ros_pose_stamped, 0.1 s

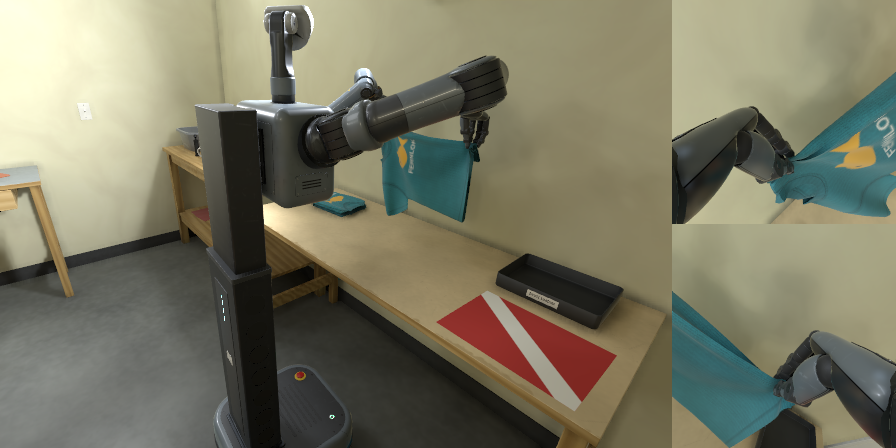R 630 -186 1248, 17 1 -99, 99 4 17, 0, tips 16 36 124, 24 50 125, 6 50 126, -13 48 121. L 650 199 1253, 18 -2 -98, -97 13 -18, 0, tips 14 -34 124, 24 -51 125, 6 -50 126, -13 -48 121. Base. Camera -408 -866 1448, 54 74 -40, 81 -58 2
right_pose: {position: {x: 0.6301, y: -0.1859, z: 1.2477}, orientation: {x: 0.691, y: 0.718, z: 0.062, w: 0.058}}
right_gripper: {position: 0.0000}
right_thumb: {thumb_x: 0.0160, thumb_y: 0.0359, thumb_z: 0.1241}
right_index: {index_x: 0.0237, index_y: 0.0495, index_z: 0.1246}
right_middle: {middle_x: 0.0056, middle_y: 0.0505, middle_z: 0.1255}
right_ring: {ring_x: -0.0126, ring_y: 0.0478, ring_z: 0.1205}
left_pose: {position: {x: 0.6503, y: 0.1991, z: 1.2532}, orientation: {x: -0.657, y: 0.748, z: -0.068, w: 0.063}}
left_gripper: {position: 0.0000}
left_thumb: {thumb_x: 0.0141, thumb_y: -0.0344, thumb_z: 0.1244}
left_index: {index_x: 0.0238, index_y: -0.0509, index_z: 0.1251}
left_middle: {middle_x: 0.0056, middle_y: -0.0503, middle_z: 0.1264}
left_ring: {ring_x: -0.0126, ring_y: -0.0479, ring_z: 0.1214}
base: {forward: 0.0000, left: 0.0000, turn_left: 0.000}

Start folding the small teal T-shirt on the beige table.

right_pose: {position: {x: 0.6291, y: -0.1893, z: 1.2474}, orientation: {x: 0.691, y: 0.718, z: 0.063, w: 0.057}}
right_thumb: {thumb_x: 0.0223, thumb_y: 0.0738, thumb_z: 0.1050}
right_index: {index_x: 0.0218, index_y: 0.0266, index_z: 0.1130}
right_middle: {middle_x: 0.0056, middle_y: 0.0378, middle_z: 0.1186}
right_ring: {ring_x: -0.0126, ring_y: 0.0480, ring_z: 0.1209}
left_pose: {position: {x: 0.6501, y: 0.1962, z: 1.2540}, orientation: {x: -0.657, y: 0.748, z: -0.067, w: 0.064}}
left_thumb: {thumb_x: 0.0222, thumb_y: -0.0744, thumb_z: 0.1048}
left_index: {index_x: 0.0218, index_y: -0.0270, index_z: 0.1130}
left_middle: {middle_x: 0.0056, middle_y: -0.0362, middle_z: 0.1185}
left_ring: {ring_x: -0.0122, ring_y: -0.0477, ring_z: 0.1213}
base: {forward: 0.0000, left: 0.0000, turn_left: 0.027}
